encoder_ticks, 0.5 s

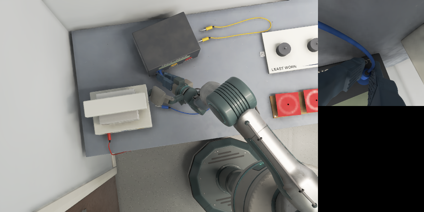R joints -26 80 97 -13 -54 40, 610 338 939, 65 52 -55, -21 82 53, 12. Torso joints 495. Base. Camera 335 393 2311, 11 -2 -99, -21 -98 -1
1747,2962,3152,1902,1429,2506,12,495,0,0,2048

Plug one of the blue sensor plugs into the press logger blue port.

1747,2960,3157,1903,1428,2505,25,495,0,0,2048
